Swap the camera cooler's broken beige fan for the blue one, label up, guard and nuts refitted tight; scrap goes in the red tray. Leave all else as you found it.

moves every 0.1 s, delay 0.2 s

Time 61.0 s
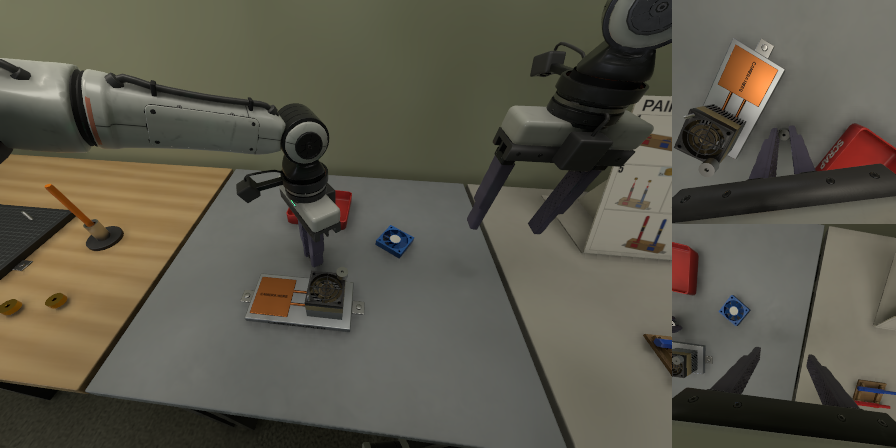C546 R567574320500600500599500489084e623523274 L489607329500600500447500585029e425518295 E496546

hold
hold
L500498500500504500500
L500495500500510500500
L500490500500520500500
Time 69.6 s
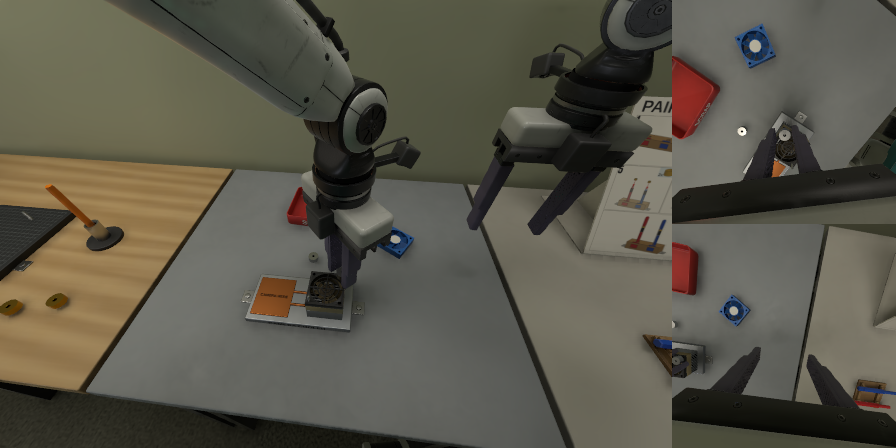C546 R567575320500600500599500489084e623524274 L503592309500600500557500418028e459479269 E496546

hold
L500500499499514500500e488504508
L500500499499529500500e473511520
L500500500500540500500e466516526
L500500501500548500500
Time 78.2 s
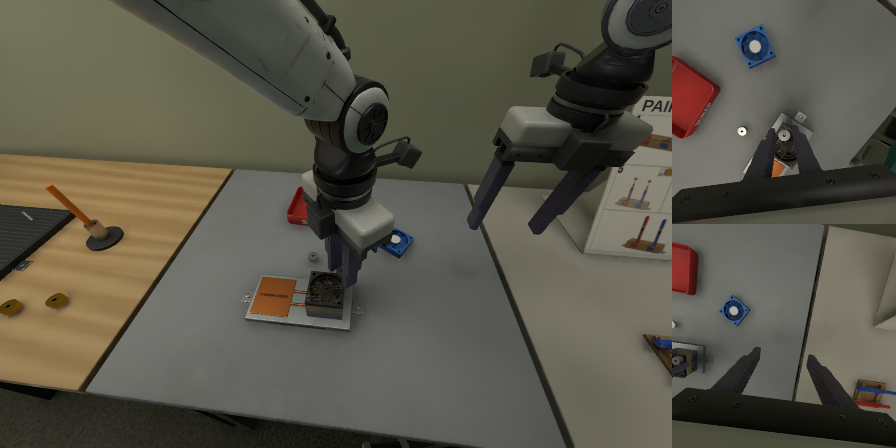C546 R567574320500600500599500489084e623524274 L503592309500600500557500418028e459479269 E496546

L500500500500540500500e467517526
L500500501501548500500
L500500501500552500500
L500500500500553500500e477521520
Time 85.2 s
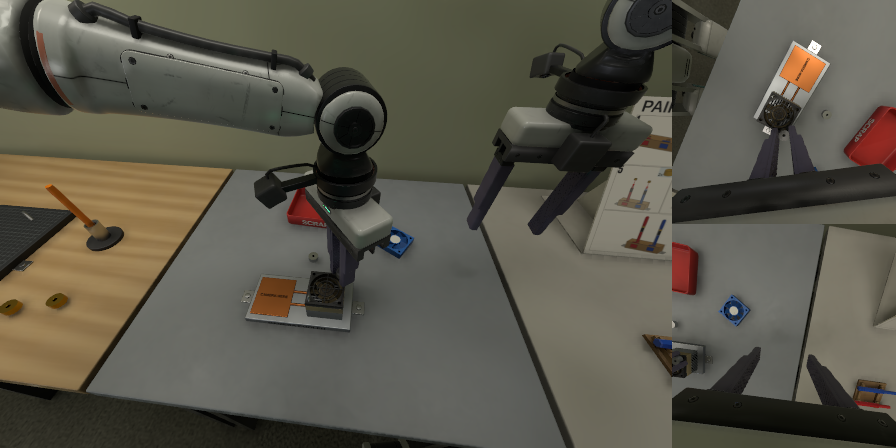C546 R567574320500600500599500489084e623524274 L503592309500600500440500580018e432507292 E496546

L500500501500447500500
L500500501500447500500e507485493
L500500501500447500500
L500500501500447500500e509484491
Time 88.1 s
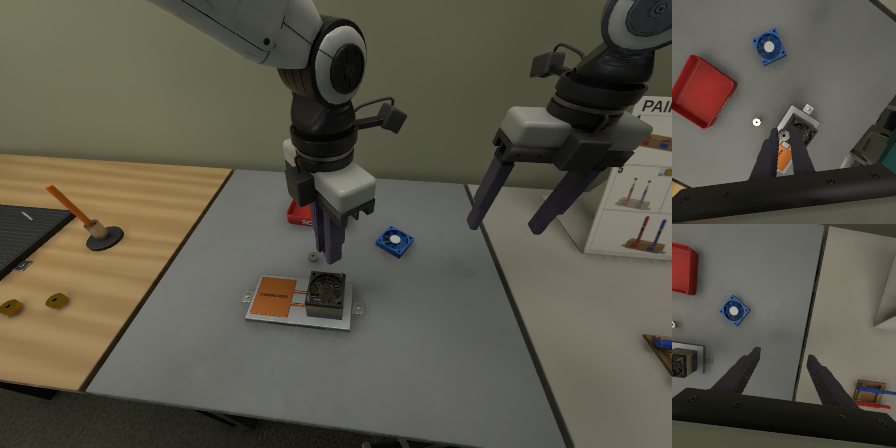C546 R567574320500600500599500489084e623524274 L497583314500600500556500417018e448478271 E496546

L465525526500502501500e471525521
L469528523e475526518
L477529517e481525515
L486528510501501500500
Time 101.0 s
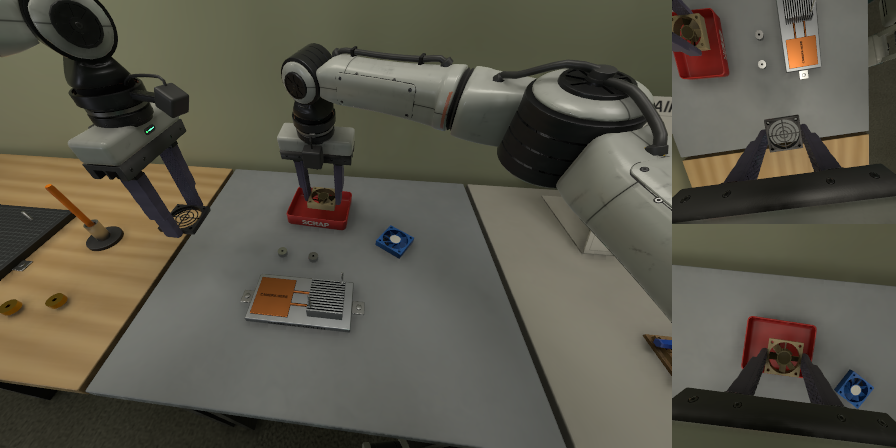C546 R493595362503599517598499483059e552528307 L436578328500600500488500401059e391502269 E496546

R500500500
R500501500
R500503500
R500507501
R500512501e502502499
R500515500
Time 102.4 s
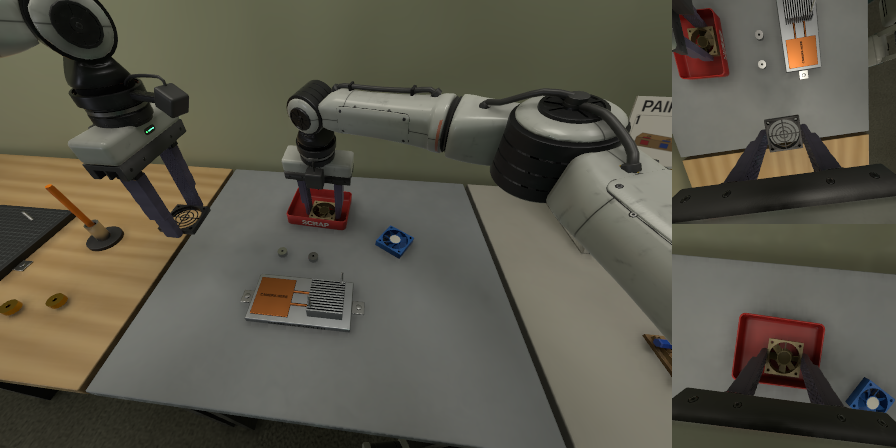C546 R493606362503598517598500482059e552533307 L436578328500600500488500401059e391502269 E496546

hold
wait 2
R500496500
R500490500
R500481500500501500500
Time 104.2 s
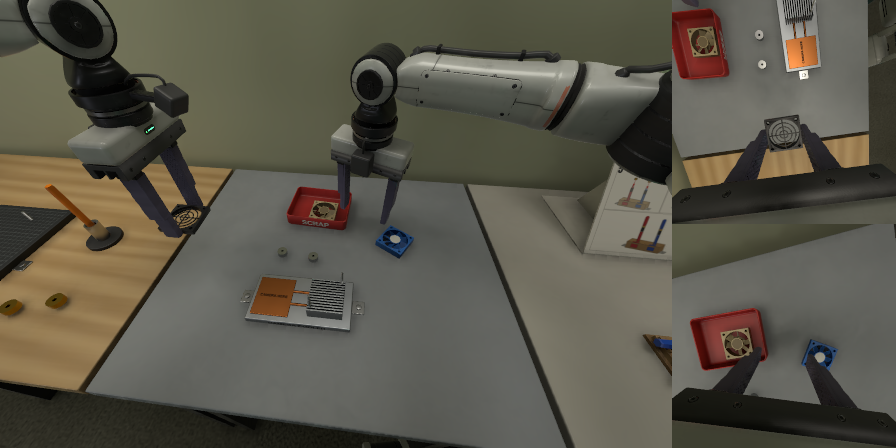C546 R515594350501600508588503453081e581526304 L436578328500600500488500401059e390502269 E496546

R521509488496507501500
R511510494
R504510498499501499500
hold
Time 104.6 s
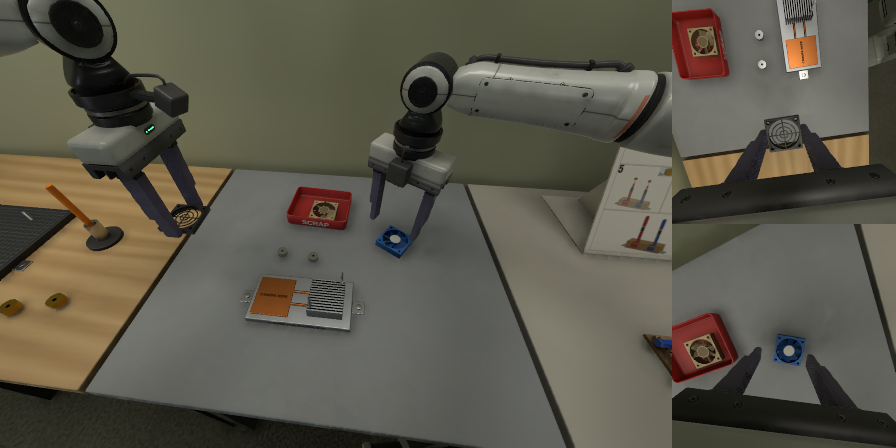C546 R531596341499600501578501437081e594527299 L436578328500600500488500401059e390502269 E496546

R500502500
hold
hold
R500505500
R500510500500500500497
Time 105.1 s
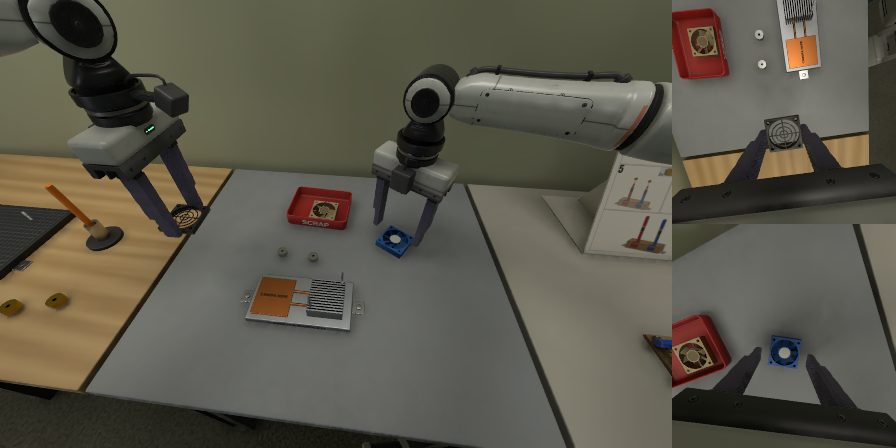C546 R532599340500600500577500436081e595528299 L436578328500600500488500401059e391502269 E496546

R500514500
R500515500
R501514499
R500511499
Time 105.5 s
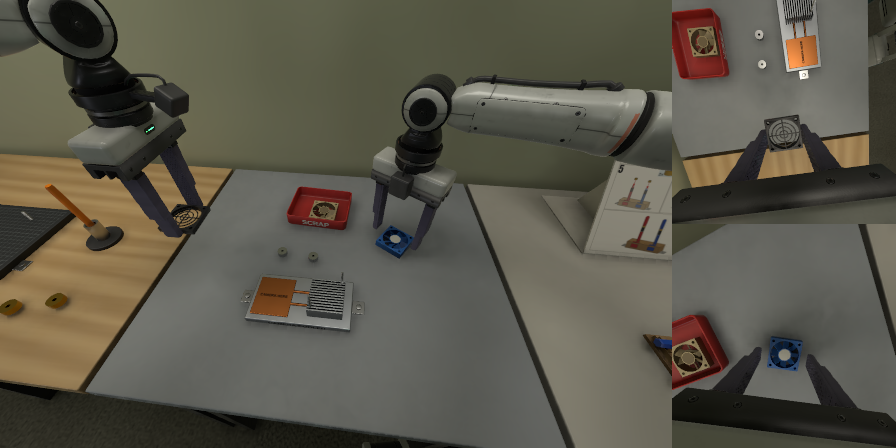C546 R532603340500600500577500436081e595530299 L436578328500600500488500401059e391502269 E496546

R500506500
hold
hold
R500500500500500500460
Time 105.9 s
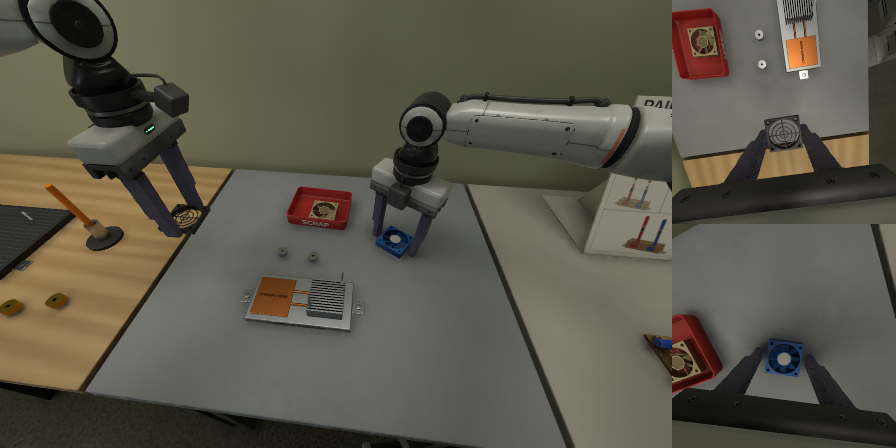C546 R532607340500600500577500436078e595532300 L436578328500600500488500401059e391502269 E496546

R500500500500500500460
R500500500500500500460
R500500500500500500460
R500500500500500500490
R500500500500500500490
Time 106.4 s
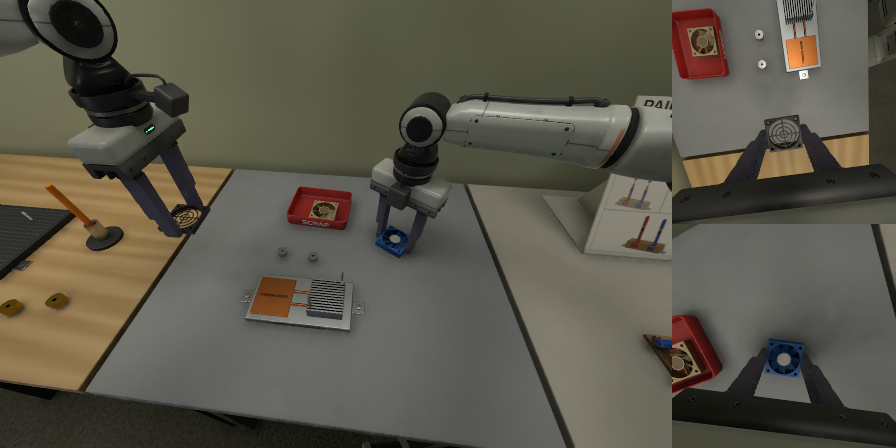C546 R532607340500600500577500436059e595532300 L436578328500600500488500401059e391502269 E496546

R500500500500500500490
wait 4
R500496500
R500490500
R499482499500497500500e500490499
R497477497500493500500e501487498
R491477491500491500500e497488500
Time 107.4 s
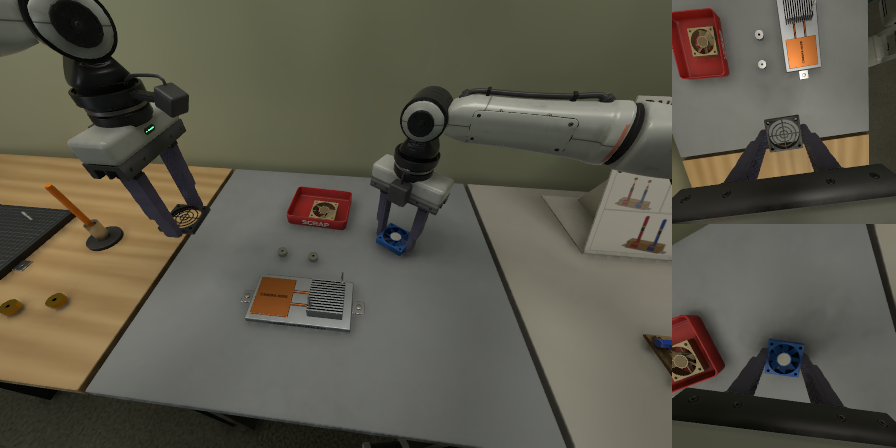C546 R532605340500600500577500437059e595531299 L436578328500600500488500401059e391502269 E496546

R484481483500491500500e493490502
R475481476500489500500e490490503
R471480471500488500500e486488504
R468480468499487500500
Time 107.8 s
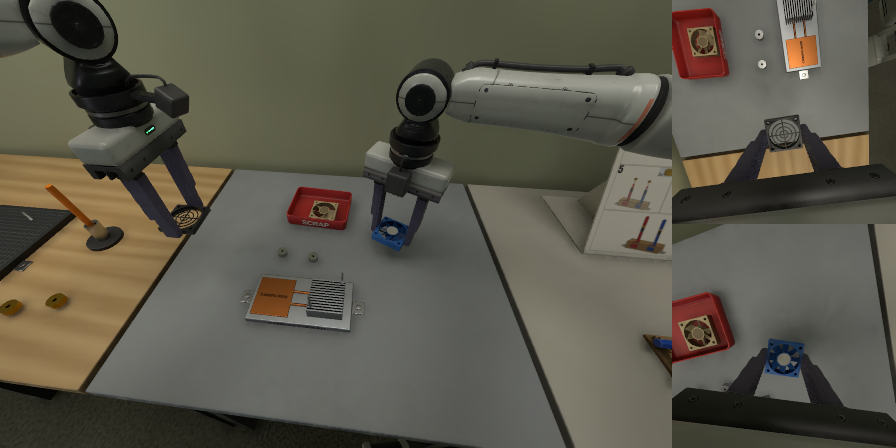C546 R527596334500600500585500448059e594526299 L436578328500600500488500401059e390502269 E496546

R467481467499486500500
R467484466500486500500
R466488466500486501500
R467493468499487501500
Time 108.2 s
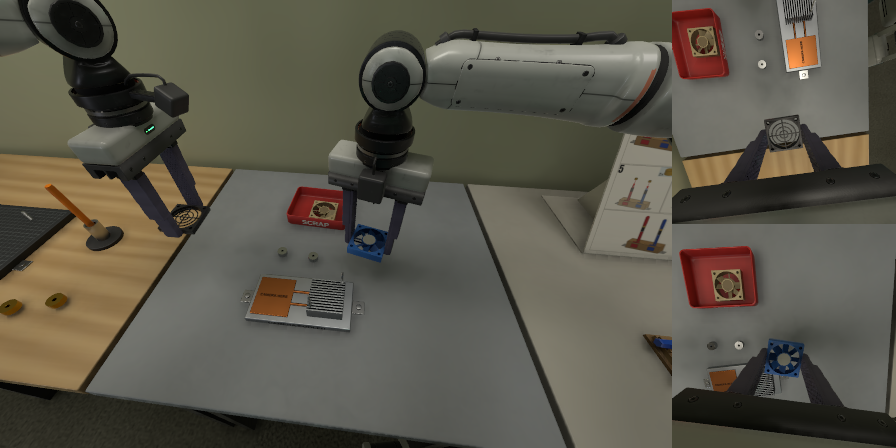C546 R513587321500600500594500466059e587521301 L436578328500600500488500401059e391502269 E496546

R471498471499489500500
R477502477500491500500e480495503
R484506484500493501500
R491509491
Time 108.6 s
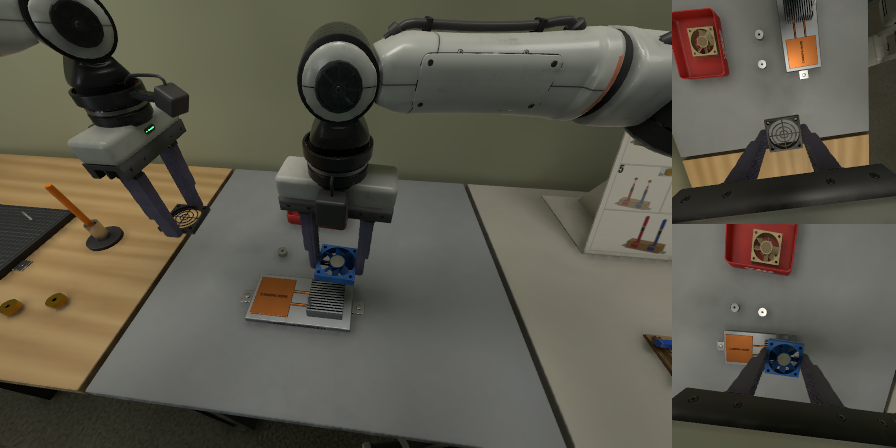C546 R499584307500600500599500484059e576519304 L436578328500600500488500401059e391501269 E496546

R497509497
R499506499
R500502500
hold
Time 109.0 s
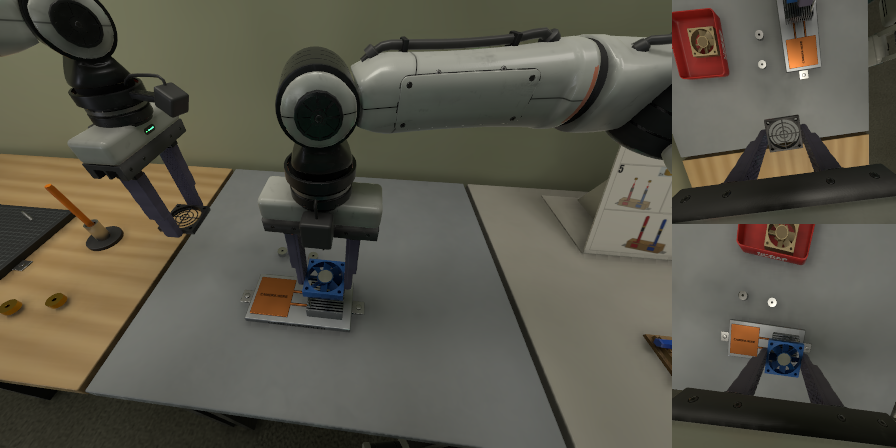C546 R496588304500600500599500488059e572519305 L436578328500600500488500401059e391502269 E496546

hold
R501502501500499500500
R501504501
R501506500
R500505500
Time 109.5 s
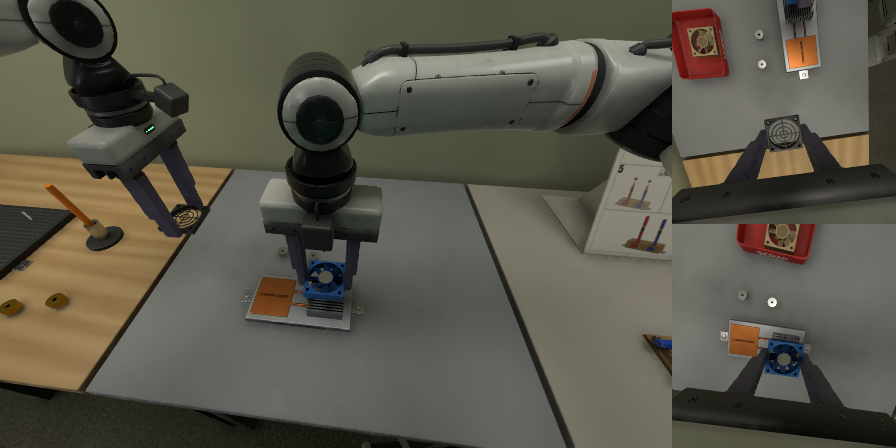C546 R496589304499600500599501489059e572519305 L436578328500600500488500401059e391502269 E496546

R500503500
hold
hold
hold
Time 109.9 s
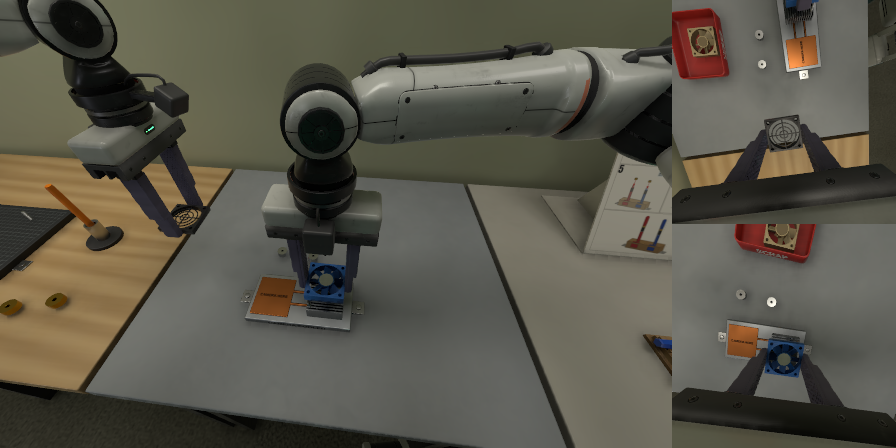C546 R496590304499600500599501489059e572520305 L436578328500600500488500401059e391502269 E496546

R500504500
R500510500
R500515500
R500516500
R500514500
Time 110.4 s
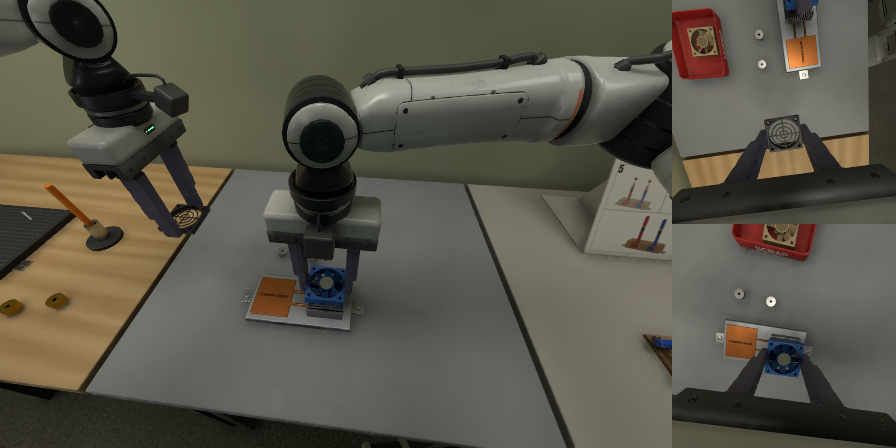C546 R496593304499600500599501489059e572522305 L436578328500600500488500401059e391502269 E496546

R500510500
hold
R500501500
hold
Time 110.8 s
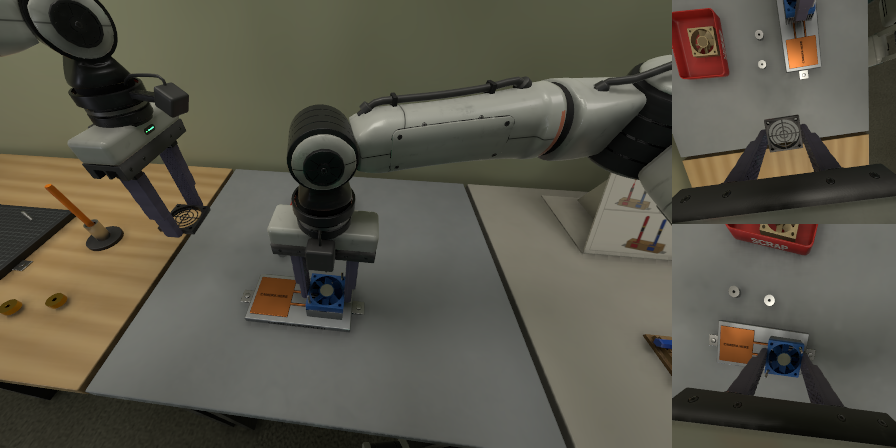C546 R496598304499600500599501489059e572525306 L436578328500600500488500401059e391502269 E496546

hold
R500501500500500500515
hold
hold
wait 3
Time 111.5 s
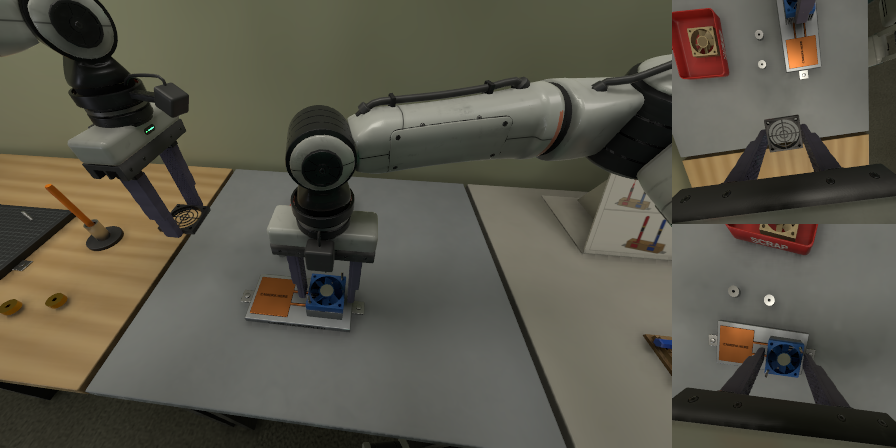C546 R496599304500600500599500489069e571525306 L436578328500600500488500401059e391502269 E496546

R500497500
R500493500
R500486500
R499477500
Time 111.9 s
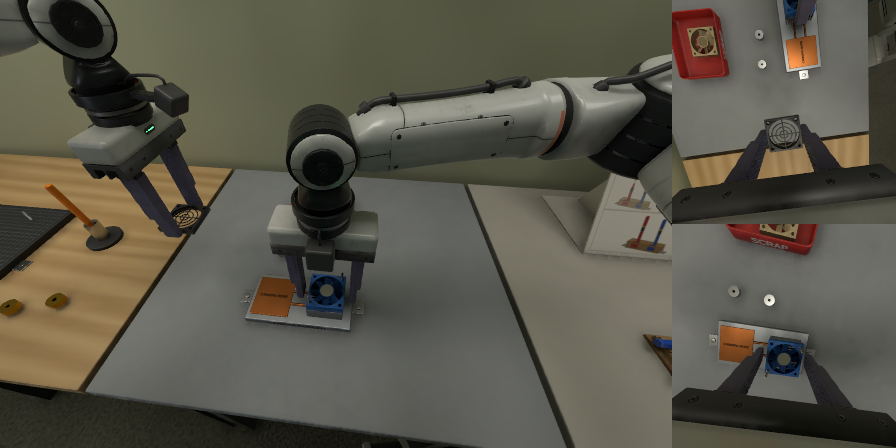C546 R496598304500600500599500489074e572525306 L436578328500600500488500401059e391502269 E496546

R500473500 L502500499
R502473500 L506500498
R509479502 L513501495
R517487504e516491495 L522502492
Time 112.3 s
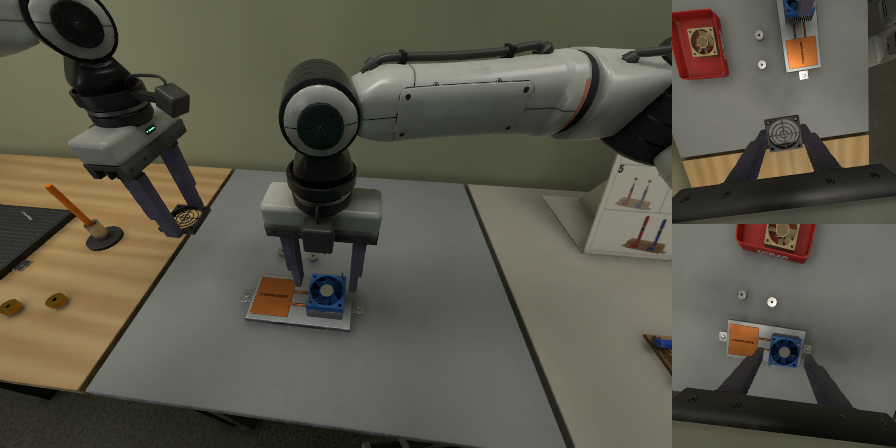C546 R496588304500600500599500489074e572521305 L436578328500600500488500401059e391501269 E496546

R528492507 L531504488
R539494510 L538504485
R547494511 L543504483500500499500e519491509
R550493511 L546504482
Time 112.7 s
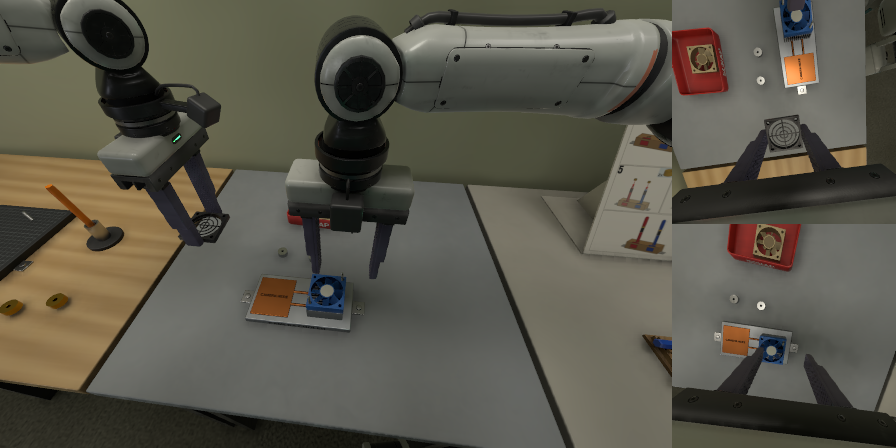C546 R506583306499600500599501489074e579518303 L447580324499600500488500401059e394500271 E496546

R551493512 L546505481
R551493512500500499500 L546506481
R551494512e538503475 L546505481
R551493512 L547504481
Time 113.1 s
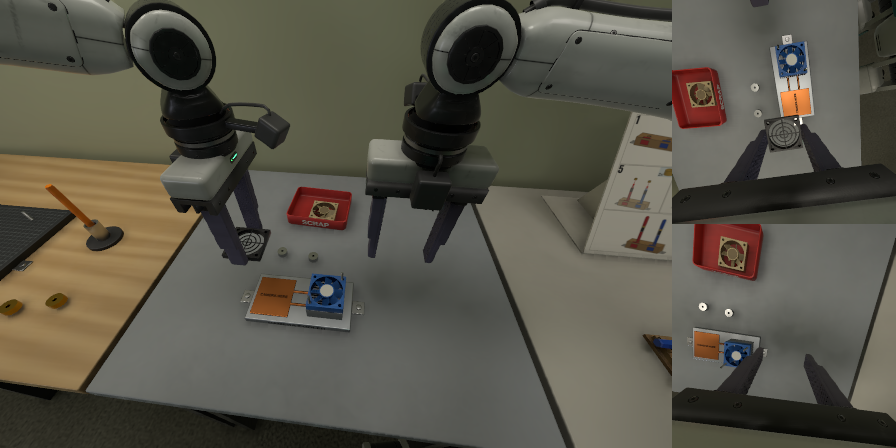C546 R528579311499600500599501489074e599520295 L467581316500600500488500401059e404496276 E496546

R551493512 L544504482e535492509
R550493512 L541504484
R545494511 L534505487
R538495509 L525508490
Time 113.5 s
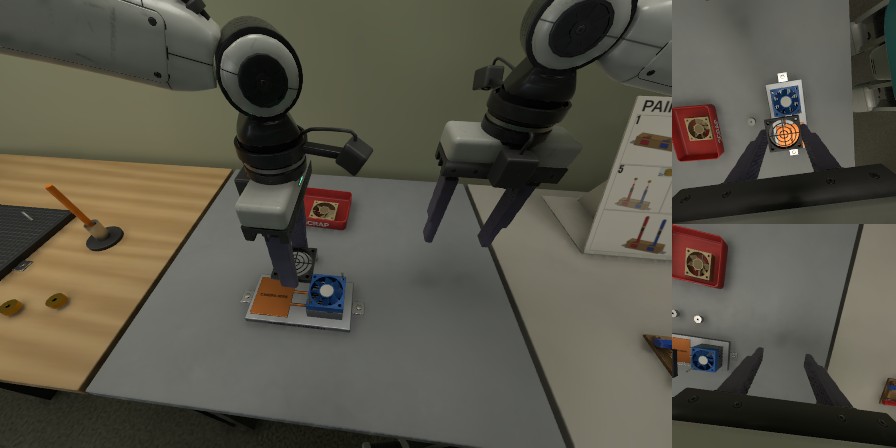C546 R550576317499600500599501489074e614522284 L486583308499600500488500401059e418493281 E496546

R529496507 L515510494
R519497505 L507510498
R510499503 L502508500
L500504500
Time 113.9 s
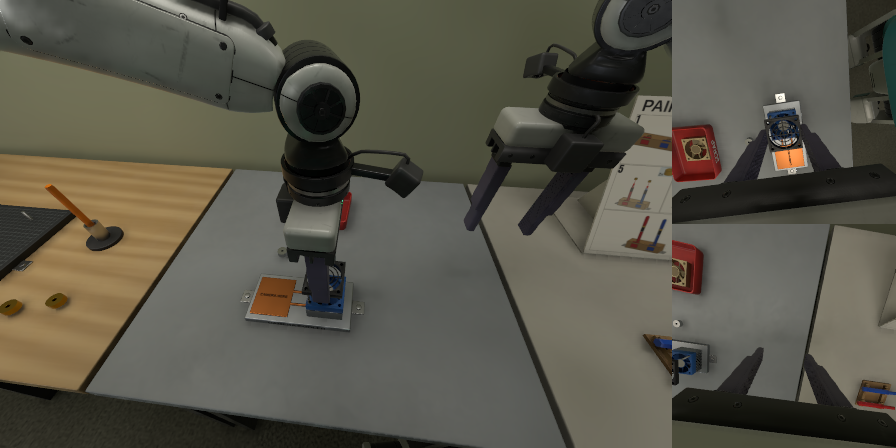C546 R565574320499600500599501489074e622525276 L496587304500600500488500401059e428493284 E496546

R500500500
hold
hold
L499502500
L499504501
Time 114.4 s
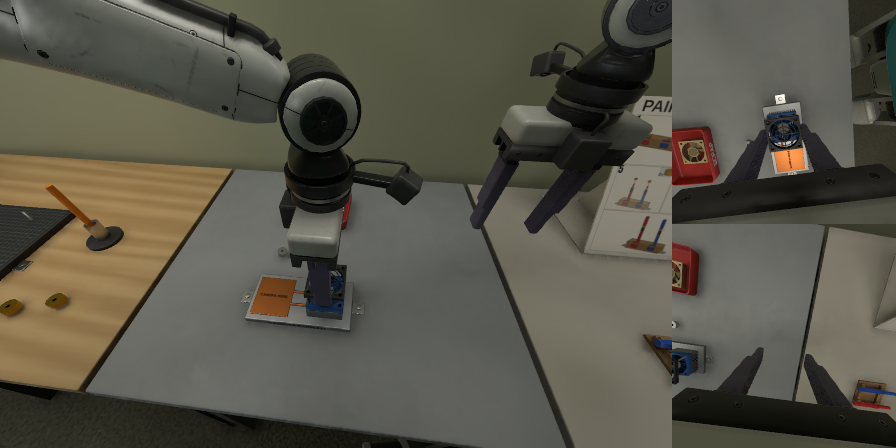C546 R567574321500600500599500489074e623525274 L496588304500600500488500401059e429494285 E496546

L499505501
L500505500
hold
hold
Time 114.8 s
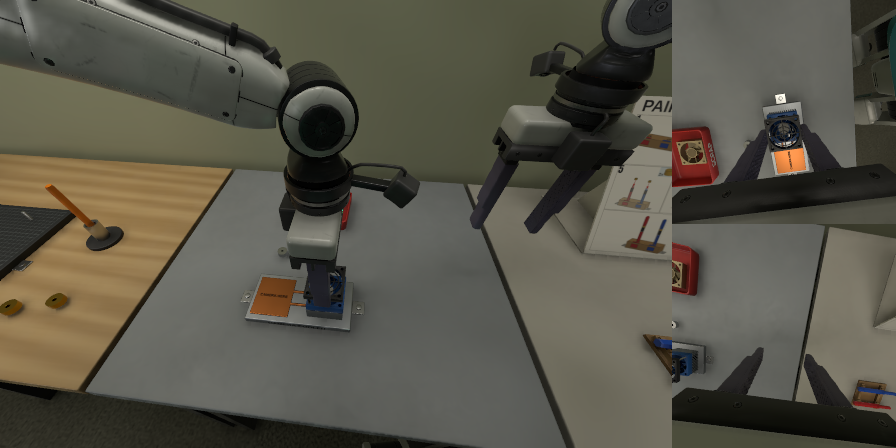C546 R567574321500600500599500489074e623525275 L496590304500600500488500401059e429495285 E496546

hold
L500503500
L500505500
L500508500
L500509500
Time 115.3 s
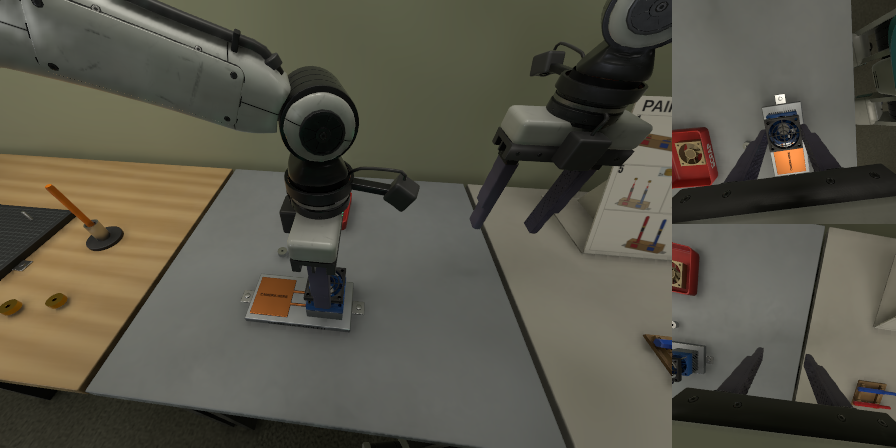C546 R567574321500600500599500489074e623525275 L496591304500600500488500401059e429495285 E496546

L500508500
L500505500
hold
L500501500
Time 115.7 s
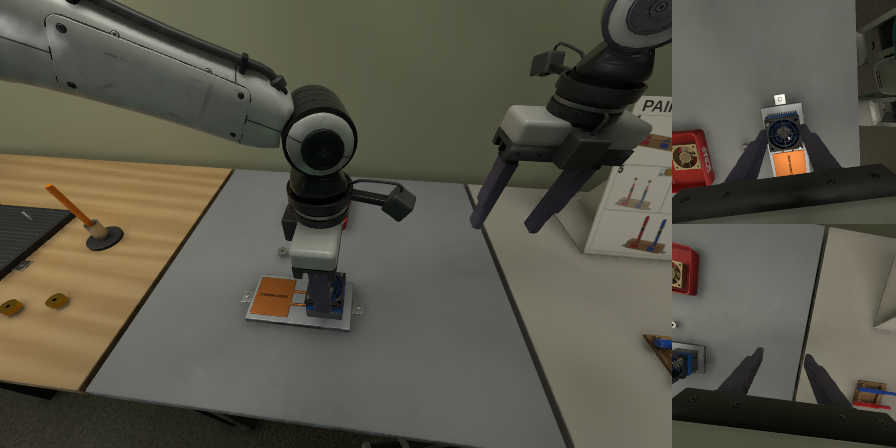C546 R567574321500600500599500489074e623525275 L496594304500600500488500401059e429496286 E496546

hold
hold
L500501500500500500515
hold
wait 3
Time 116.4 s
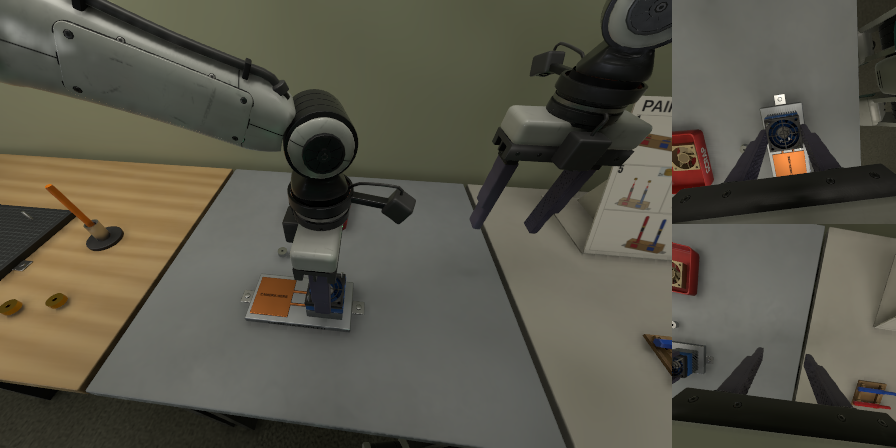C546 R567574321500600500599500489074e623525275 L496595304500600500488500401059e430497287 E496546

hold
L500497500
L500493500
L500487501500498500500
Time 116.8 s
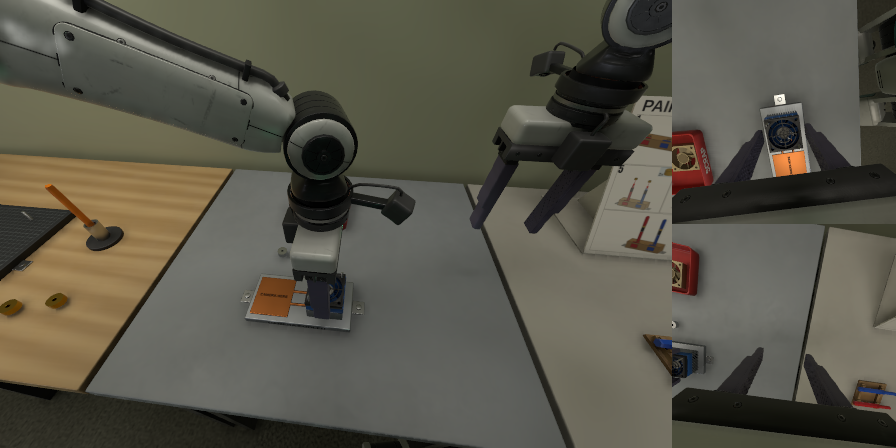C546 R567574321500600500599500489074e623525275 L496595304500600500488500401074e430497287 E496546

L500479501500497500500e498489492
L498478503500495500496
L493484508500494500500
L487492516500493500486
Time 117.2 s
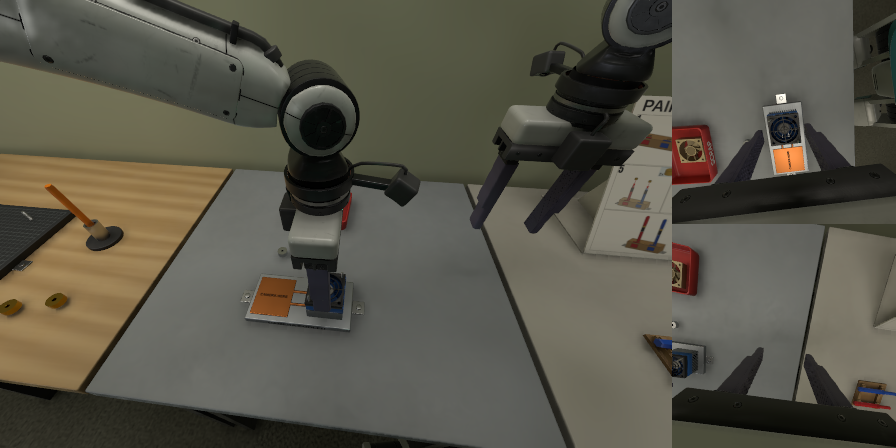C546 R567574321500600500599500489074e623525275 L496588304500600500491500400074e429494285 E496546

L480497523500492500500
L475502530500490500483
L471507535500488500500
L470513535500488500500
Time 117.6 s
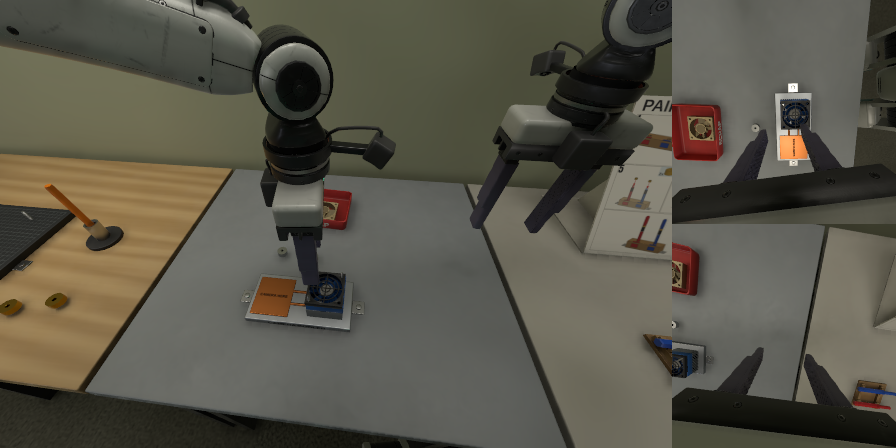C546 R566574321500600500599500489074e623525275 L491585310500600500501500400060e425493283 E496546

L472518534500489501500e492511505
L476520528501490501500
L482520521501492500500
L489518513501495500500
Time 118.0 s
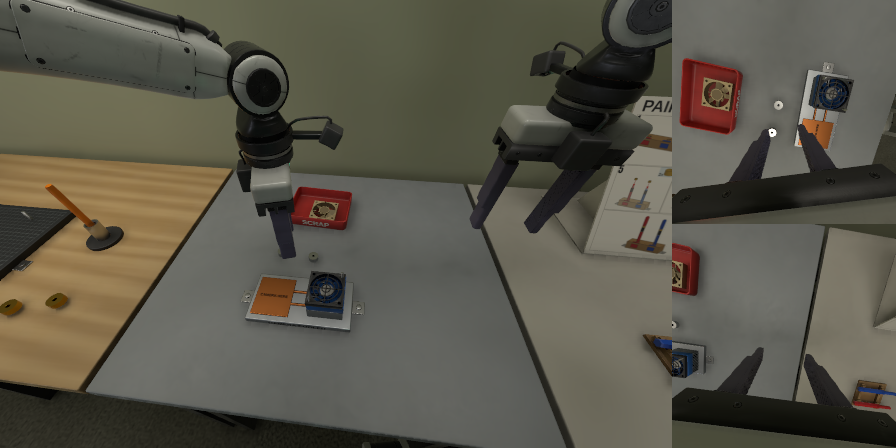C546 R567574321500600500599500489074e623525275 L477591327500600499521499402051e419499285 E496546

L495514507
L499508502
hold
L500500500500500500500
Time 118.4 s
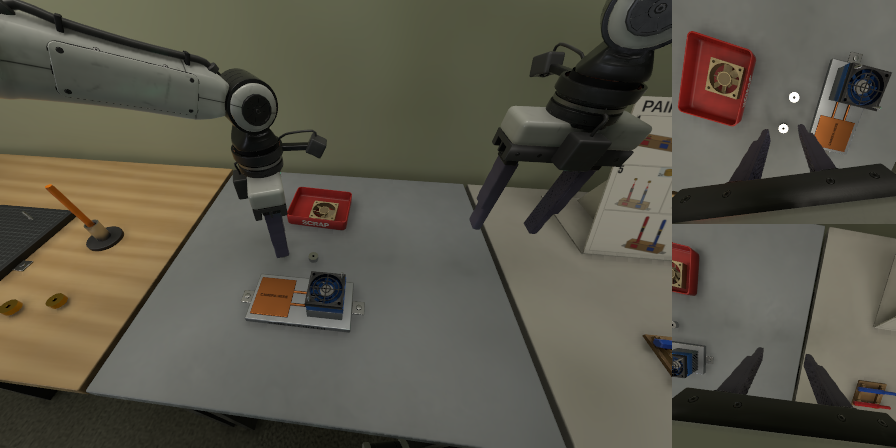C546 R567574321500600500599500489074e623525274 L473598332500600500527500404051e418504288 E496546

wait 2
L500505500500500500492
L500510500500500500483
L500515500
L500517500
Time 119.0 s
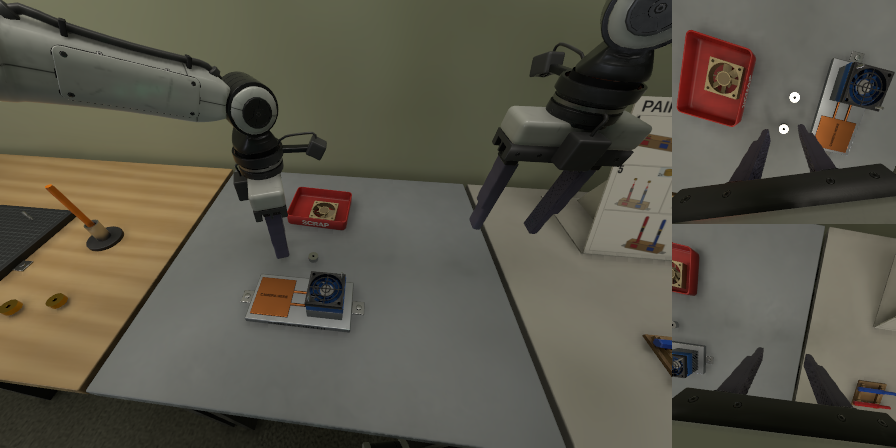C546 R567574321500600500599500489074e623525275 L473599332500600500527500404051e418504288 E496546

L500515500
L499511501
L499506500
L500502500
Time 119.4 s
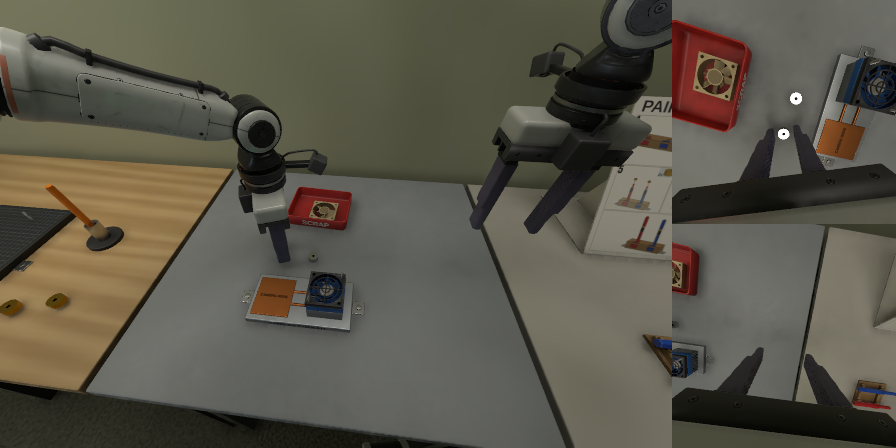C546 R567574321500600500599500489074e623525275 L473606332500600500527500404034e419508290 E496546

hold
L500500500500500500466
hold
hold
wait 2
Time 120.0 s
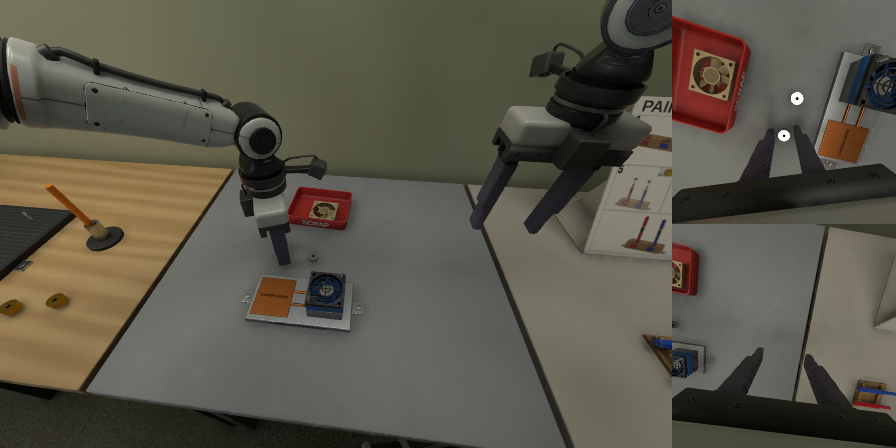C546 R567574321500600500599500489074e623525275 L472608332500600500527500404034e419509290 E496546

hold
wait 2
L500495500500499500500
L501488500500498500500e502491496
L504478498500496500500
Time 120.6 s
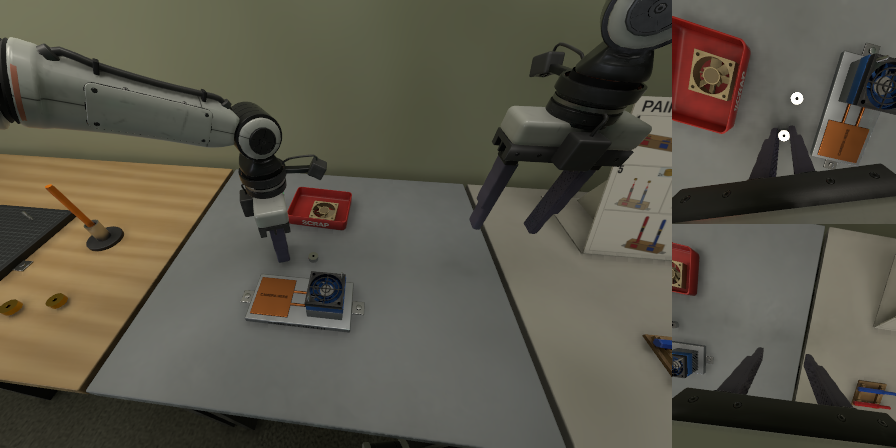C546 R567574321500600500599500489074e623525275 L472608332500600500527500404018e419509290 E496546

L508470494500494500500
L518466486500492500500
L528467478500491500500e517473490
L535471473499491500500e538457481
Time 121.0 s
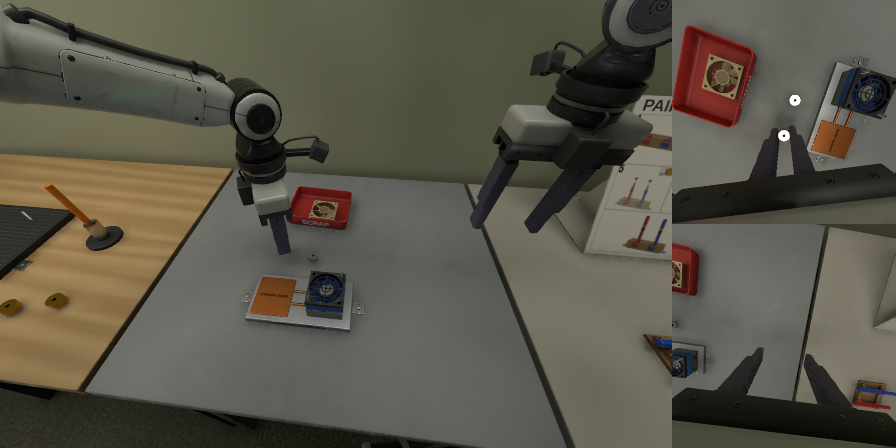C546 R567574321500600500599500489074e623525275 L474598331500600500532500405018e419503288 E496546

L538476471499491500500e554449471
L539484471500491500500e560456466
L537493472500491500500e557469467
L530501477500493500500e545483475
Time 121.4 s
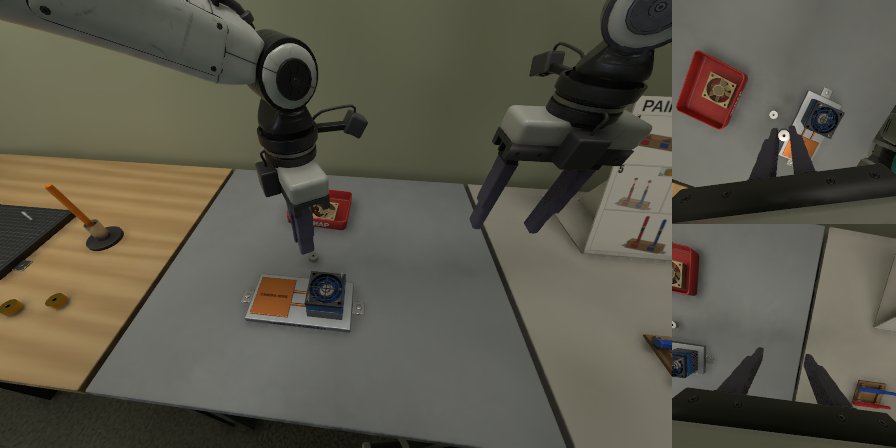C546 R566574321500600500599500489074e623525275 L488586320500600500545500411018e434486279 E496546

L522505484500495499500e532492483
L512508491e519498492
L504510496499499500500
L501507499
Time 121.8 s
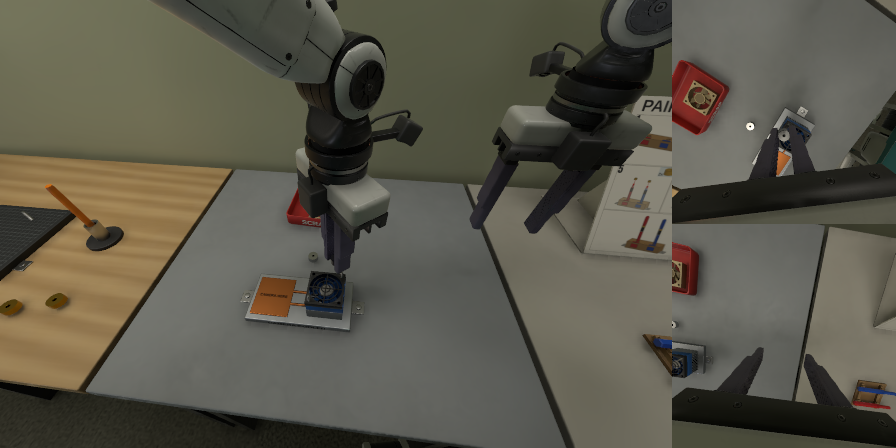C546 R566574321500600500599500489074e623525275 L502585310500600500554501416018e455477268 E496546

L501502500500500500500
hold
hold
L500503500
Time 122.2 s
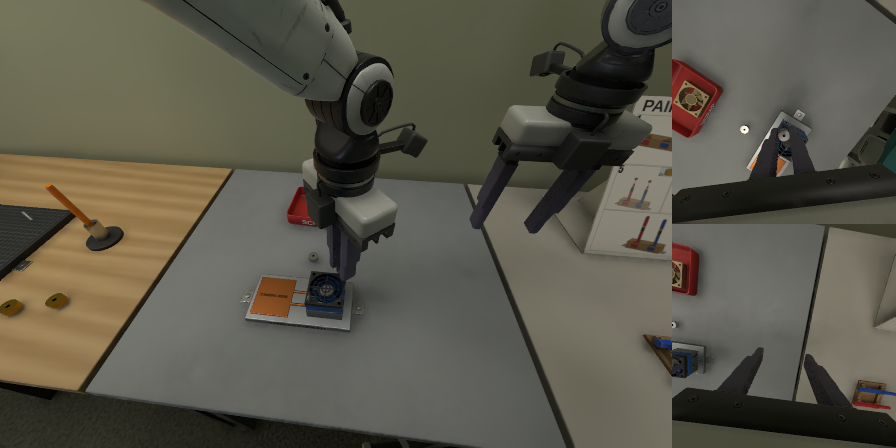C546 R566574321500600500599500489074e623525274 L503588309500600500555500417018e457478268 E496546

L500505500
L500507500
L500508500
L500507500
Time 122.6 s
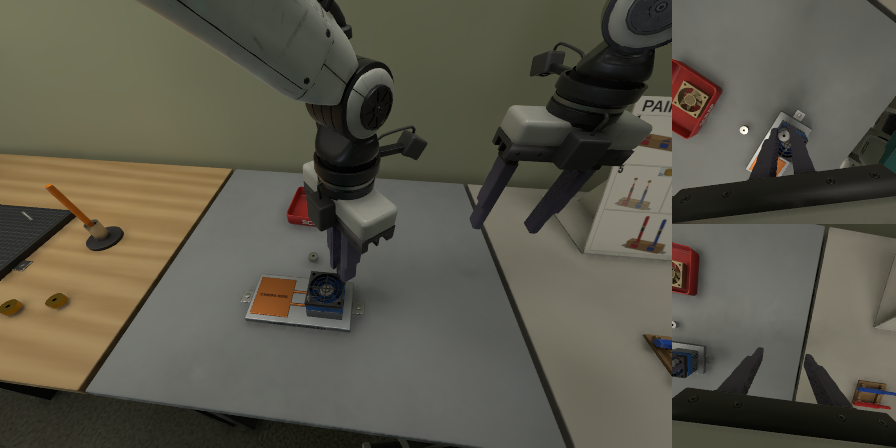C546 R567574321500600500599500489074e623525275 L503589309500600500555500416018e458478268 E496546

L500506501
hold
hold
L500501500
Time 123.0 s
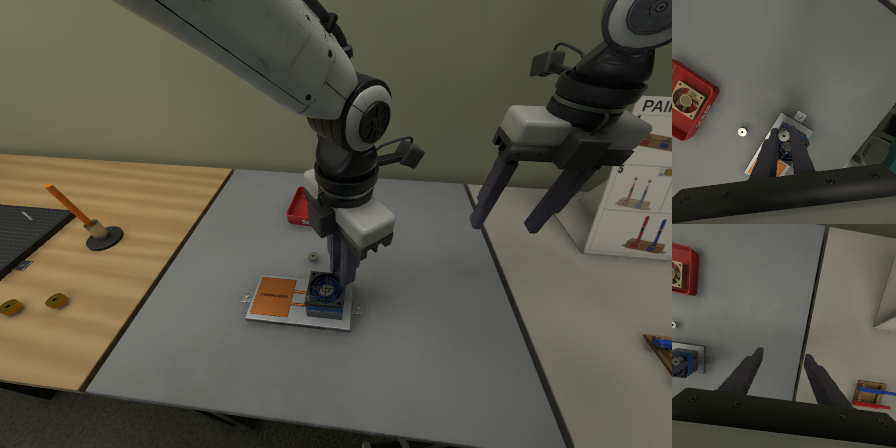C546 R567574321500600500599500489074e623525275 L503592309500600500555500416019e458479269 E496546

hold
L500501500500502500500
L500501500500514500500e489504508
L500501499500528500500e475511519
L500501499500541500500e467517526
L500501500500549500500
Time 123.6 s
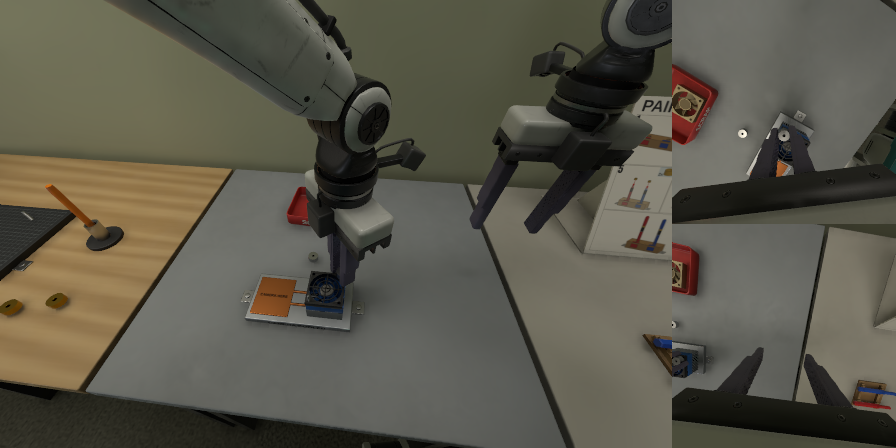C546 R566574321500600500599500489074e623525275 L503592309500600500548500412018e456480271 E496546

L500501500500553499500
L500501500499555500500e482516515
L500501499499555500500
L500501499500555500500e486516512
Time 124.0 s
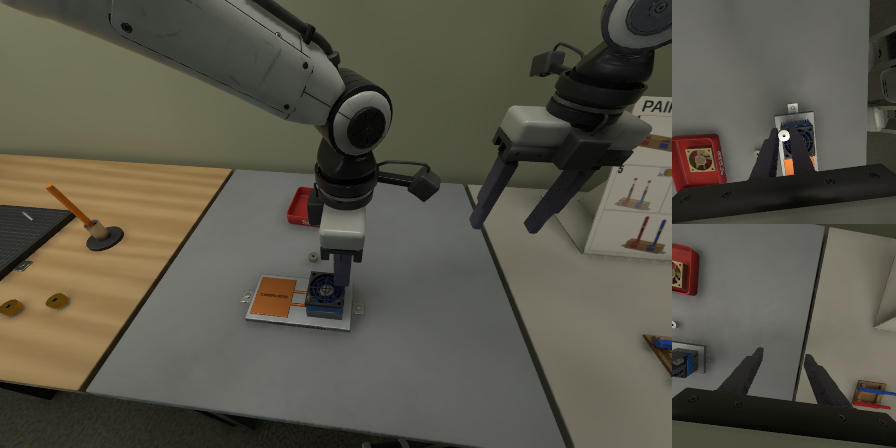C546 R566574321500600500599500489074e623525275 L503592309500600500481500402019e445487280 E496546

L500501499500555500500
L500501499499554500500e489516510
L500501499499554500500
L500502499500555500500e491515509
